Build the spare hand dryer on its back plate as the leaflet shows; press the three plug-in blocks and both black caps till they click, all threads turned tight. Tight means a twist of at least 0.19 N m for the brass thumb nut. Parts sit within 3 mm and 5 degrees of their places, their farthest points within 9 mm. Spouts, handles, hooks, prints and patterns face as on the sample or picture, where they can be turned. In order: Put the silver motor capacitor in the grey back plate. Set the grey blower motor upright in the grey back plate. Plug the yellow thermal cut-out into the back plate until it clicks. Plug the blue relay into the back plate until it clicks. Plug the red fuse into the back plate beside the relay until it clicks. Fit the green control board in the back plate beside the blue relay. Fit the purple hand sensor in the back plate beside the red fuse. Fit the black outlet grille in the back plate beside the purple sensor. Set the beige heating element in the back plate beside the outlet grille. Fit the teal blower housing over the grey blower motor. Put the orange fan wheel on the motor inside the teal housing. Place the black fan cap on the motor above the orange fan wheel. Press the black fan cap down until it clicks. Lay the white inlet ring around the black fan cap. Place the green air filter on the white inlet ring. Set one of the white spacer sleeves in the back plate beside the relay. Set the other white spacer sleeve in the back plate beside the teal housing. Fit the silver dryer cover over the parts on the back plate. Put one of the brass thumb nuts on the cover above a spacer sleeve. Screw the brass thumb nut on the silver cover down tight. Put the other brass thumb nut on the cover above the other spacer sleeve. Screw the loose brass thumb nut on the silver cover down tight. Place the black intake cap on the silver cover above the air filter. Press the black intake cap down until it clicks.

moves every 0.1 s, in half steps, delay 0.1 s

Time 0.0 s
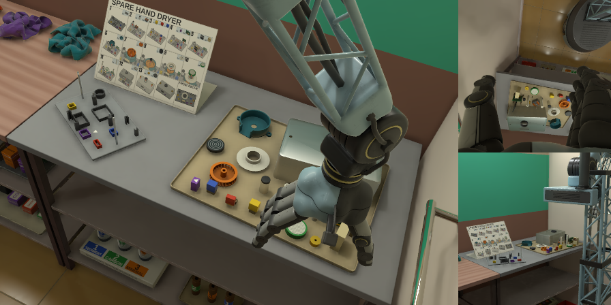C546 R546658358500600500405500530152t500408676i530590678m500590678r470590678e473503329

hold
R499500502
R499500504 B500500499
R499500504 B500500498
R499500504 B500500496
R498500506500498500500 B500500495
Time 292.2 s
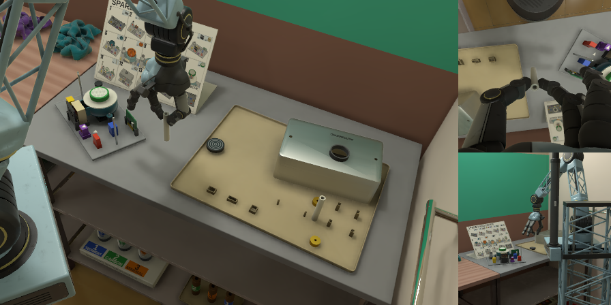C546 R470691472496600502418495558010t500482676i530595676m500515678r470602674e447541392

R398484546500498500500
R399484544
R402486541
R409488539
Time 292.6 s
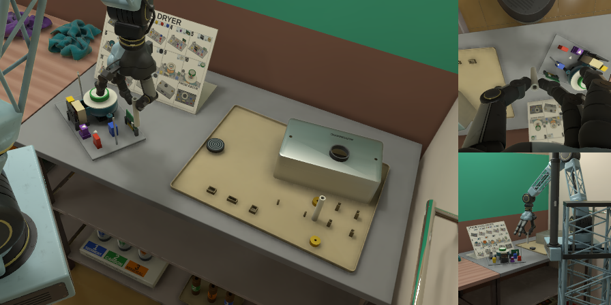C546 R449688481497600502418496557010t500482676i530595676m500515678r470602674e439540396

R424494532
R444500524501498503500
R472504513
R492502504
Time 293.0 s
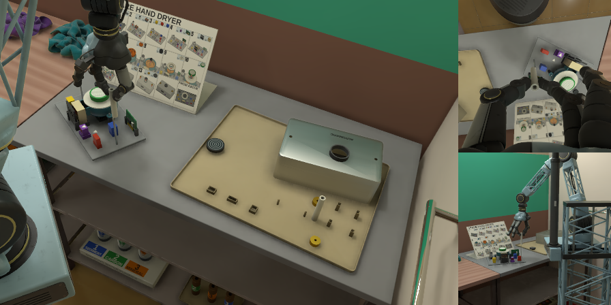C546 R435687487496600502417496556010t500482676i530595676m500515678r470602674e435539400

hold
hold
R500506500
R500510500
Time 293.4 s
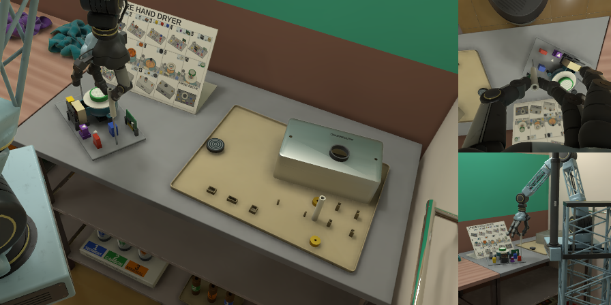C546 R434687487496600503417495556010t500482676i530595676m500515678r470602674e435540400

R500512500
R500510500
R498510499
R500510500
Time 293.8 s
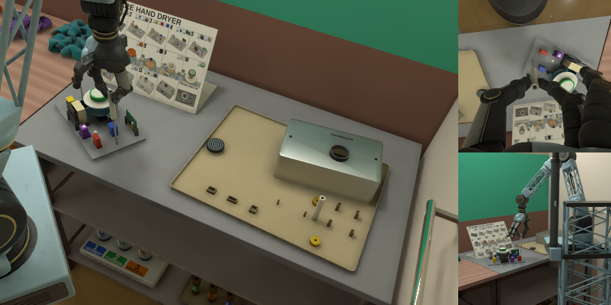C546 R434690487496600502418495556010t500482676i530595676m500515678r470602674e436540402

hold
R501502498
hold
hold
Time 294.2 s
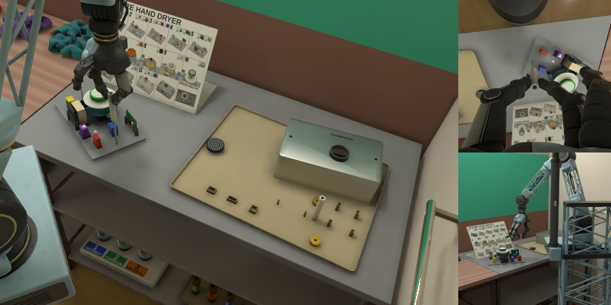C546 R434691487496600502418495556010t500482676i530595676m500515678r470602674e436541402

R500514500
R500530500
R500540500
R500538500
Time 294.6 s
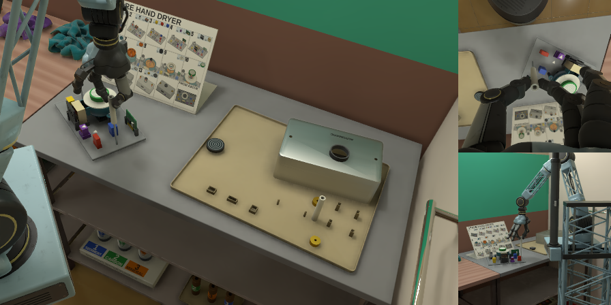C546 R434695487496600502417495556010t500482676i530595676m500515678r470602674e438542404

R500536500500500500500
R500538500
R500538500
R500538500
